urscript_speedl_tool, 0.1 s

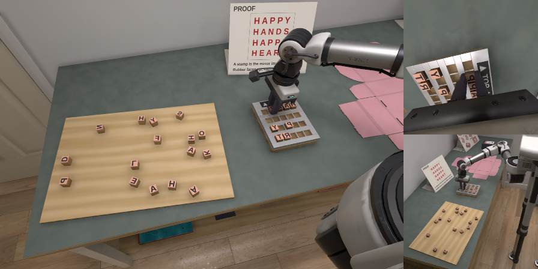R 227 565 491, 0 100 -1, -24 1 97, 19. Base. Camera 612, 0 83 56, 100 0 0

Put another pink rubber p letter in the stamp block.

speedl(in_tool([0.000, 0.000, 0.000, 0.00, 0.00, 0.00]), a=5)
rq_move(177)
set_base([0.000, 0.000, 0.00])
